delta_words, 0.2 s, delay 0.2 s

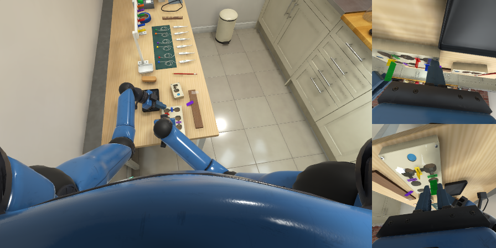R -103 731 360, -7 83 55, -99 -1 -12, 19. L -131 773 476, 70 72 2, -3 0 100, 0. Camera 821, 0 90 43, 100 0 0

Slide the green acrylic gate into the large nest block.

R right 1 down 7 tipaway 0 close 6 L down 1 tipaway 0
